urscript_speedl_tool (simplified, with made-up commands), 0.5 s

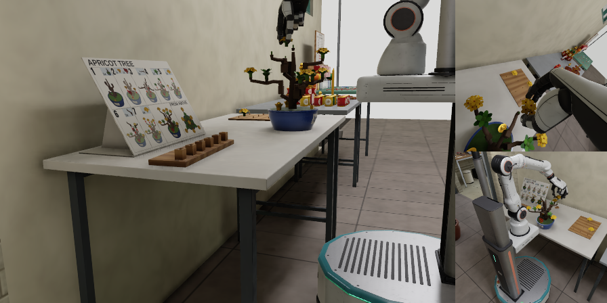R 237 -145 1608, -5 100 -4, -11 4 99, 44, tips 21 33 177, 34 97 178, 9 99 178, -14 61 79, -32 59 72. Base. Camera 945, 0 19 98, 100 2 0

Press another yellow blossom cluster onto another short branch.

speedl(in_tool([0.004, -0.006, 0.034, -0.06, -0.01, 0.06]), a=5)
rq_move(201)
set_thumb([0.000, 0.000, 0.000])
set_index([0.000, 0.000, 0.000])
set_middle([0.000, 0.000, 0.000])
set_ring([0.000, 0.000, 0.000])
set_little([0.000, 0.000, 0.000])
set_base([0.000, 0.000, 0.000])
